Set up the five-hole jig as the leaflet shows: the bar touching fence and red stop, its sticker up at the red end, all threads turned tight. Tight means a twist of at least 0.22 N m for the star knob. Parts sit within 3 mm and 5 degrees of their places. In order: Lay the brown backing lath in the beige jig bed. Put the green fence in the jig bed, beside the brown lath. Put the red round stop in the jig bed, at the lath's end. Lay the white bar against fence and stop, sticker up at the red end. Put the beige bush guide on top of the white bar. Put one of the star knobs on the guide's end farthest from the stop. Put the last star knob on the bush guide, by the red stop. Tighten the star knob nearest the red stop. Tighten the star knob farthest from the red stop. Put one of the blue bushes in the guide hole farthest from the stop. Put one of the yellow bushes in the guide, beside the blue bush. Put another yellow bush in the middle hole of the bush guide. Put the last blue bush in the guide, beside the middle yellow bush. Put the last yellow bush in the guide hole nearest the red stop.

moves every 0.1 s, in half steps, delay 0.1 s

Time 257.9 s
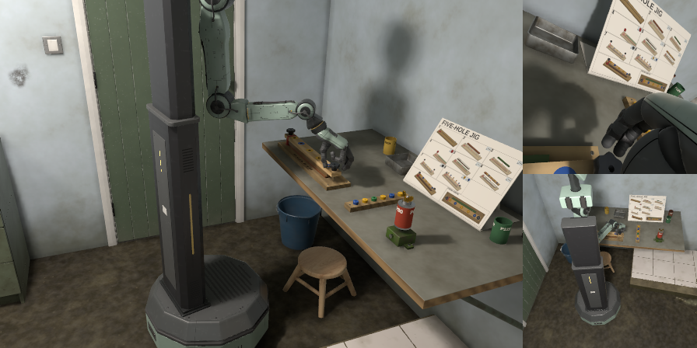C526 R577694672502600499598498478056t520519649i531594650m508594650r486548579e461639692

R500500500500452500500
R500500500500450500500
R499500498500448500500
R500500497502446499500
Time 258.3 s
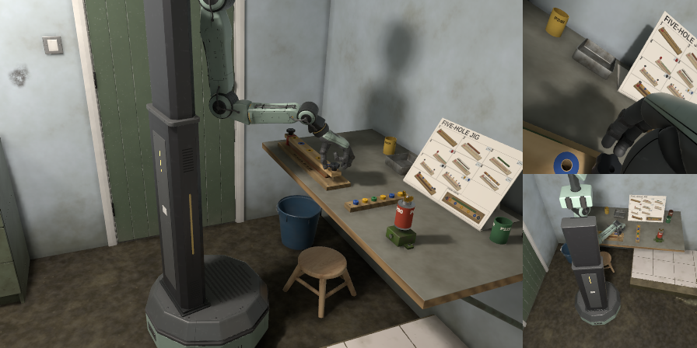C526 R577694672503600500598497521056t520519649i531594650m508594650r486548579e466638690

R500500500501440502500
R500500500501436502500t500501500i500499500
R502500499500456500500t500504500i500496500m500496500
R502500499500482500500t500505500i500495500m500495500
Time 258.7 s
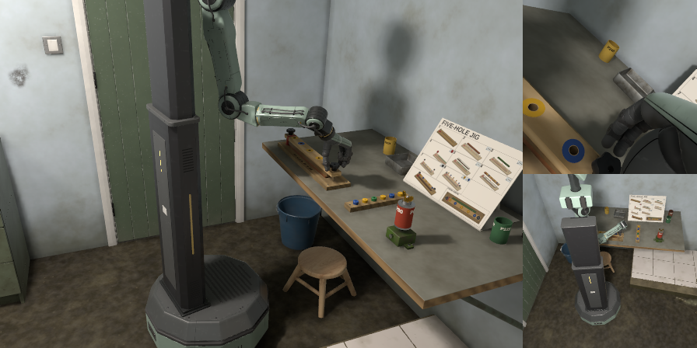C526 R577694672503600502581497559054t520520649i531592650m508593650r486548579e476637685

Rt500505500i500495500m500495500
Rt500504500i500495500m500495500
Rt500504500i500495500m500495500
R500500500t500499500i500495500m500495500
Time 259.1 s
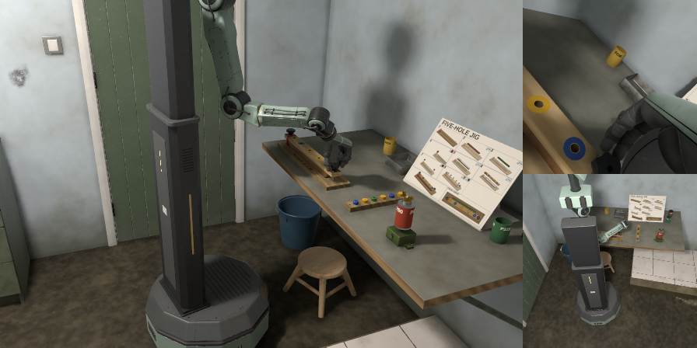C526 R577694672503600502580497560043t520524649i531586650m508586650r486548579e476637685

Ri500495500m500495500
Ri500495500m500495500
Ri500495500m500495500
Ri500495500m500495500
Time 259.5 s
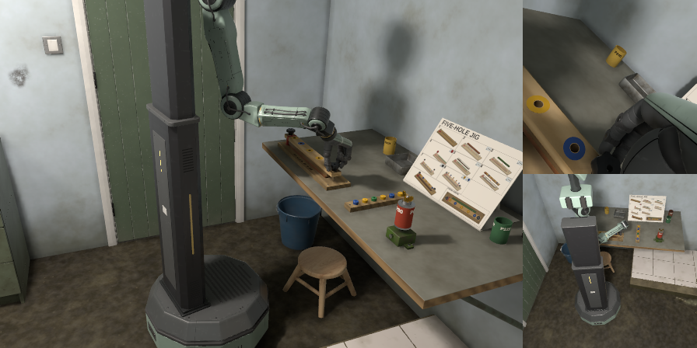C526 R577694672502600502580497560038t520523649i531579650m508580650r486548579e476637685

Ri500495500m500495500
Rt500504500i500499500m500499500
Rt501517497i499493498m499495498r500500498
Rt502529493i498488496m499489495r500500496
Rt503534490i497484494m499485493
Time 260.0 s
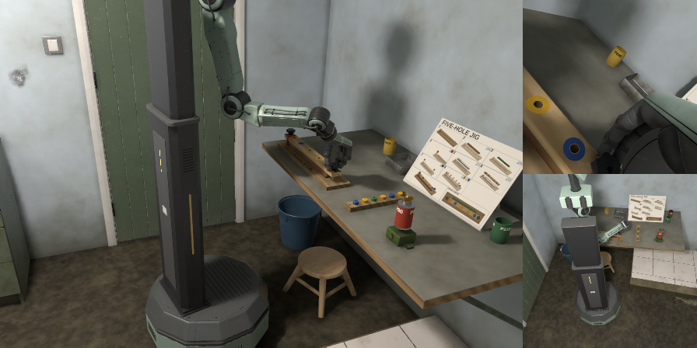C526 R577694672502600502580497560032t519525649i531577650m508577650r486548578e476637685

Rr500500496
Rt503534490i497482494m499484494r500500497
Rr500500497
Rr500501497
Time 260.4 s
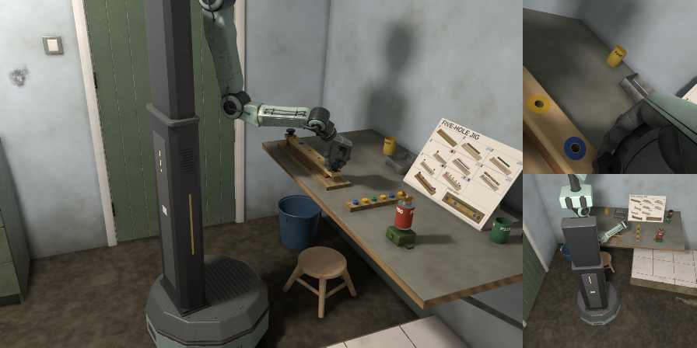C526 R577694672502600502580497560030t519527649i531576650m507576649r486548573e476637685

hold
Rr500501497
R502500499500520500500
R500500500500548500500r500501497
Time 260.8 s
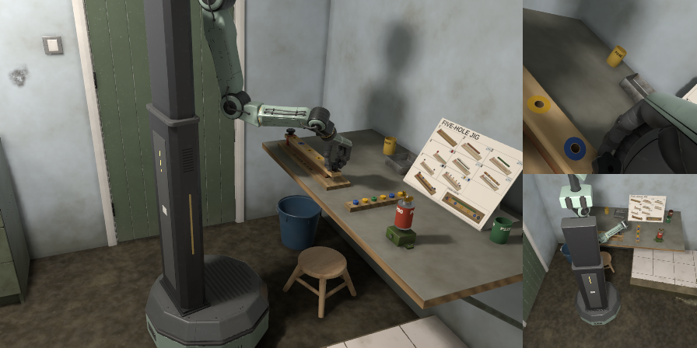C526 R577694672502600502581497559030t519526649i531576650m507576649r486550570e475637686

R500500500500562500500
R500500497500562500500
R501500494499558498500t510533490i498486495m500482492r500502499
R501500492499554498500
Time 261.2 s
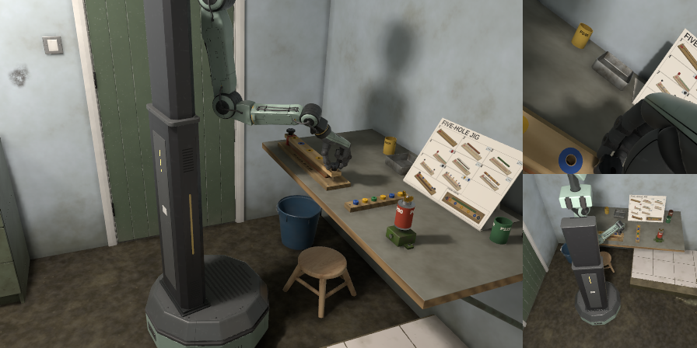C526 R577694674502600502597498525028t513529648i531572649m508578650r486550568e467638690

R502498490499538498500
R501498489t515531491i497490496m498479491
Rt517531491
Rt518531491m497478491
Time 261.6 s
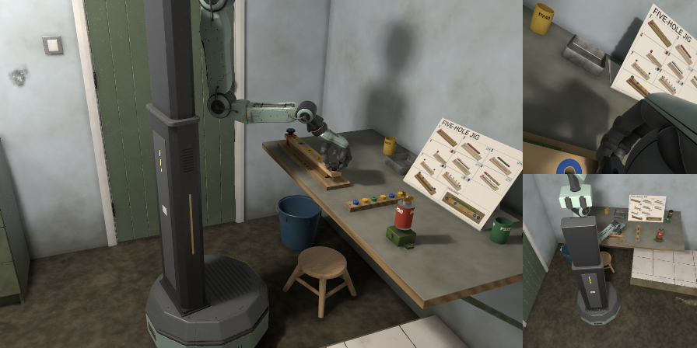C526 R577695674503600501600497500026t510530647i532570649m510579650r486552567e462639692

Rt515527493i497492497m497481493
Rt507512499i499497499m499492498
Rt499500500i501500500m501500500
Rt499499500i500501500
R501500489m500500499
Rt500499499i499500499m499500499
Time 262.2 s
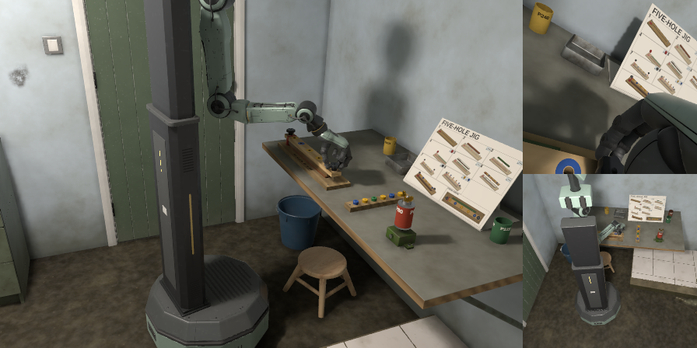C526 R577694674503600501600497500030t511528648i533572649m511581651r486552567e462639692

Rt500498499i499502499m499501499
R501500492498502501500t502495500i500508500m499505500r500499502
Rt505494501i498516501m499509500r500498506
R499500496t507493501i498519500m499510500
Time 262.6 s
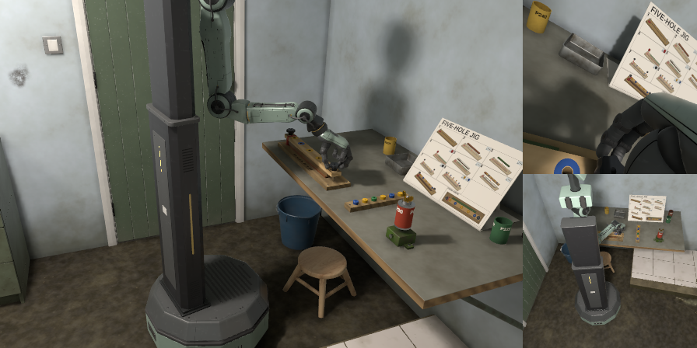C526 R577694673503600500600497499036t511525647i533577649m510583650r486552567e462639692

Rt506494501i498514500m499508500r500499506
Rt504497500i499506500r500499506
Ri500500501m499501500r500499506
Rr500499504
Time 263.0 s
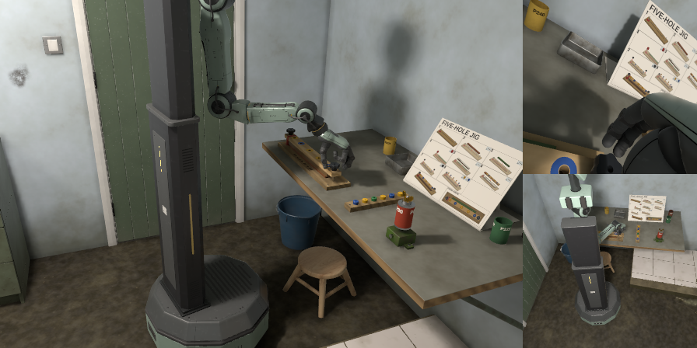C526 R577694672503600500600497498057t518518648i531595649m509594650r486550575e462639692

Ri500499500
Rt500500501
hold
hold
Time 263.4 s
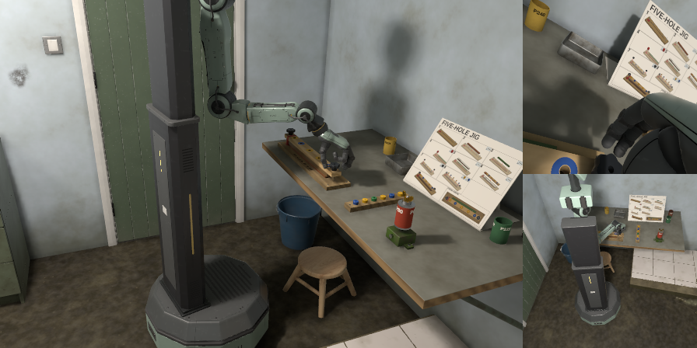C526 R577694672503600500600497498057t519518649i531593650m508594650r486549579e462639692

R499490498
R499478498
R500466500
R500460500
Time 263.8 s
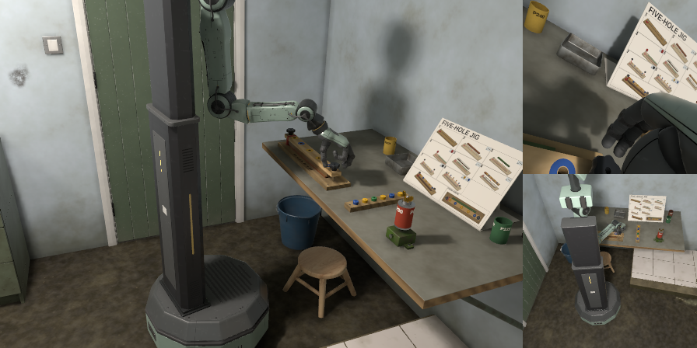C526 R577691672503600500600497498056t519518649i531594650m508594650r486549579e462639692

R500462500
R500468500
R500482500
R500494500
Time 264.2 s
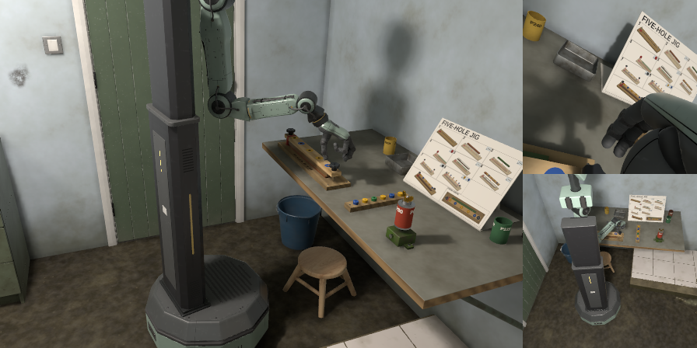C526 R577683672503600500600497498056t519518649i531594650m508594650r486549579e463639692

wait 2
Ri500502501m500499499
Rt501493501i498510502m499487494
Rt500482501i494520501m499469476
Rt500474499i492522499m500463454
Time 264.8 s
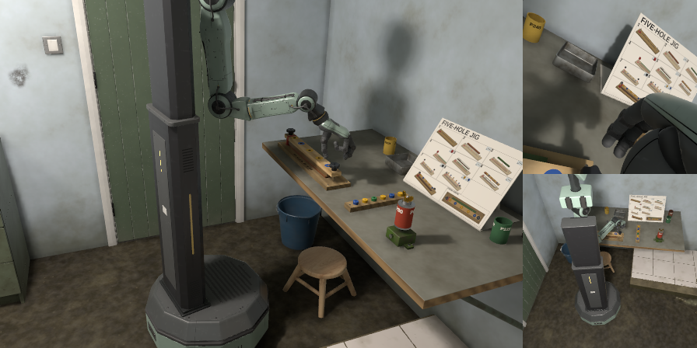C526 R577683672503600500600497498060t519514650i530601652m507585646r486549579e463639692

Rt500478498i493517498m500477455
Rt500486497i494512497m501490471
Ri497506498m501499487
Rm501499493
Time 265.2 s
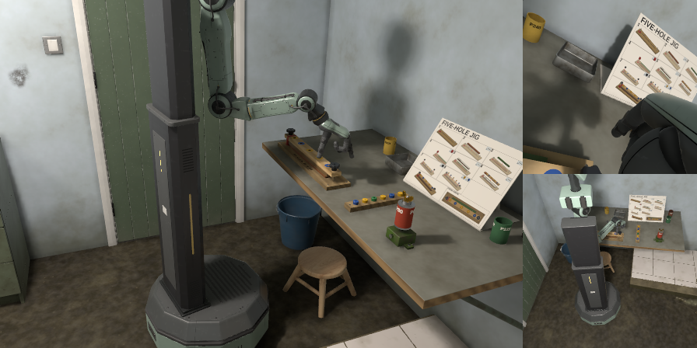C526 R577683672503600500600497498081t519489648i520624649m507553596r486549579e463639692

Rm500500495
R502490499t501508501i500497501
R503474497500502500500t501512502i500493502
R511454494500508500500t500514501i499491501
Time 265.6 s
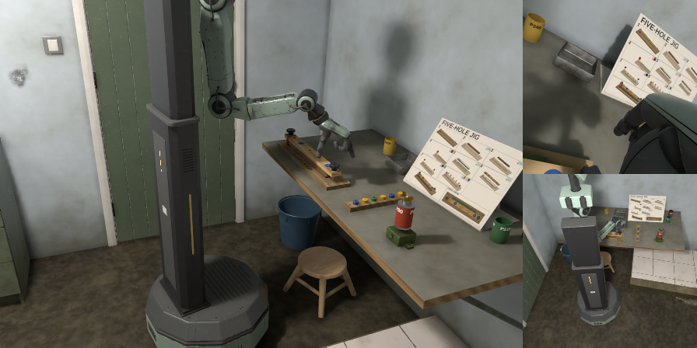C526 R577682672503600500600497498077t519492648i520623649m508553590r486549579e464639691

R523440487500516500500t500512500i500490500
R541436474500524500500t500511500i500490500
R561440461501532502500t500509498i500490500
R576450451501538502500t500510492i500490499
